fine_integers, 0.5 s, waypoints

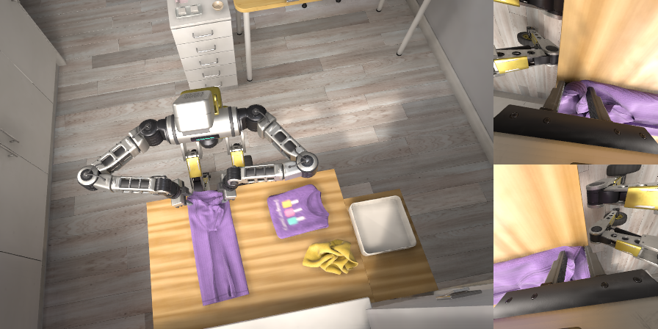R 288 -121 17, 0 31 -95, -100 -5 -1, 34. L 294 34 18, 3 -31 -95, 100 5 1, 42. Base. Camera 798 132 1459, -40 2 -91, 14 99 -4
28802,-12108,1702,-20989,19941,3227,3436,29393,3404,1762,19909,20897,-3069,4225,0,0,0

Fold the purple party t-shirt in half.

28815,-12096,1403,-21063,20040,3241,2934,29334,3389,1473,19969,21016,-3202,3525,29,-8,-5
